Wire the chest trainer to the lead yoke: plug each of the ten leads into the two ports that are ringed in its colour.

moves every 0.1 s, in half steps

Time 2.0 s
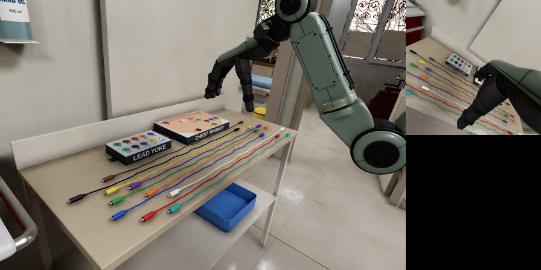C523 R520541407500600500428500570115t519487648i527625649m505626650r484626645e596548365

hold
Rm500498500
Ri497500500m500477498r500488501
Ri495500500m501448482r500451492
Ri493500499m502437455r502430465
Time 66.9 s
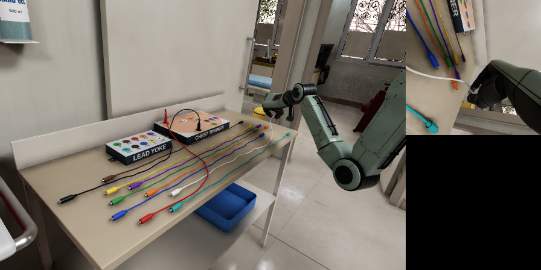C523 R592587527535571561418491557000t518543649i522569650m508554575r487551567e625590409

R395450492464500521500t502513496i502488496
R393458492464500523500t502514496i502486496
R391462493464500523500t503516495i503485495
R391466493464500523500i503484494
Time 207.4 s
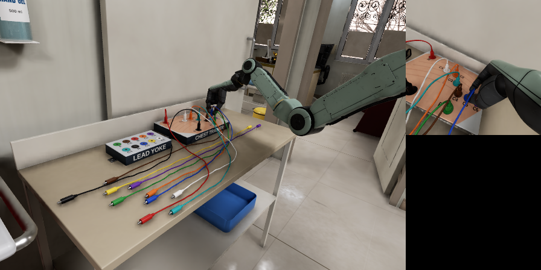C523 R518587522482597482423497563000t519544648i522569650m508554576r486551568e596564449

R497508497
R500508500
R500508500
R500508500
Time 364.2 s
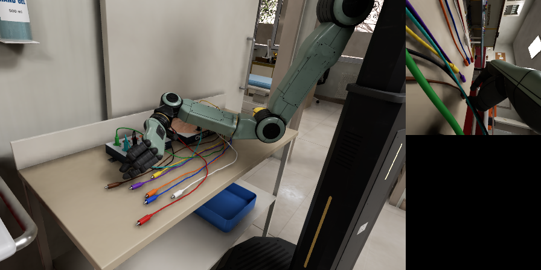C523 R454596395431558456547489412008t520537649i521575650m508552589r487548579e562571445

R498508500
hold
R500500500500500500500
hold
R500502500
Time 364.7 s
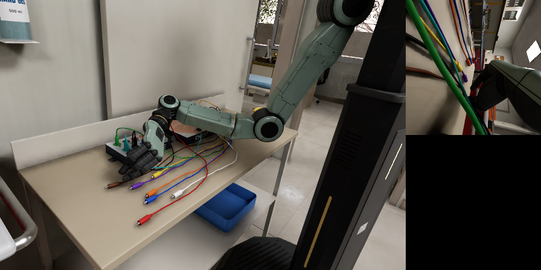C523 R454597394432557454550489414008t520537649i521575650m508552589r487548579e560570445

R492510492
R483520486
R481524485
R481522485
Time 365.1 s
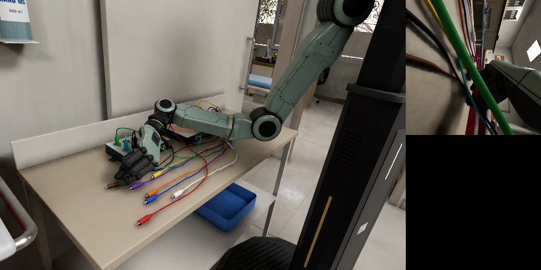C523 R452600392432557454550489414008t520537649i521575650m508552589r487548579e558569444

R486516489
R493512494
R497508497502502500500
Rt504499501
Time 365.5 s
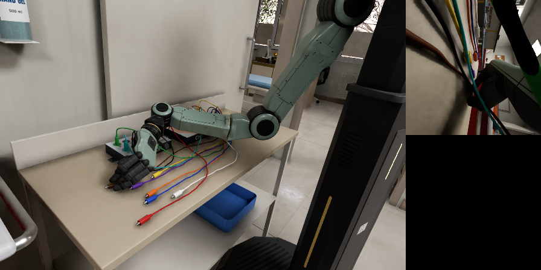C523 R449603391431557455549490413007t516538648i521575650m508552589r487548579e556568444

R500506500500500500500
R500506500t505498501
Rt505500501i500498500
Rt503503501i500495500
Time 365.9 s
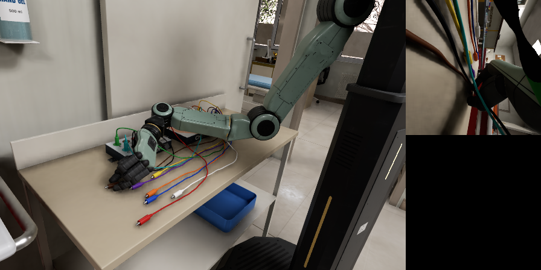C523 R449603391431557455549490413006t516538648i521575650m508552589r487548579e556568444

Rt503505501i500494500
Rt503506500i501493500
Rt503507499i501492499
Rt503508499i501491499
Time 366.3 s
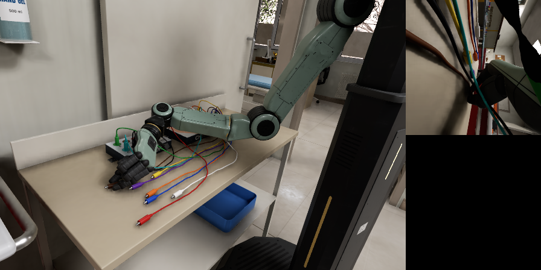C523 R449603391431556455549490413001t517542649i521571651m508552589r487548579e556568444

Ri501492498
Rt503511497i502487496m500500497r500501497
Rt504516495i503482494m500500496r500500496
hold
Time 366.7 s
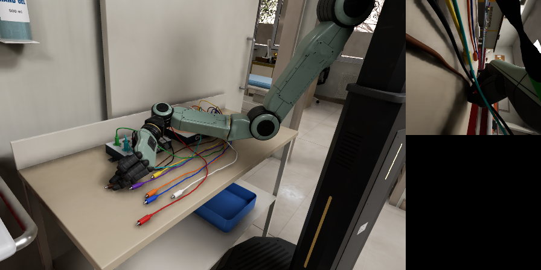C523 R449603390431556454549490413000t517544649i521570652m508552587r487549577e556568444

Rm500500496r500500497
Rm500500496r500500497
hold
Rm500500496r500501497
